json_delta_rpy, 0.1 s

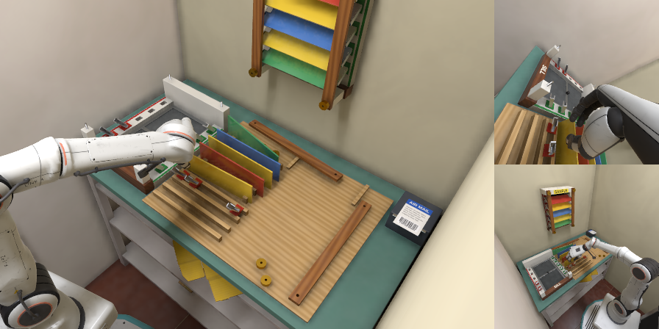R 599 -94 142, 35 -7 -94, 57 80 15, 27, tips 21 42 176, 34 90 178, 9 91 178, -14 57 94, -31 55 85. Base. Camera -129 -638 1034, 64 28 -72, 42 -91 2

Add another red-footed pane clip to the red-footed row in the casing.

{"arm": {"position": {"x": -1.6, "y": -7.2, "z": -5.3}}}
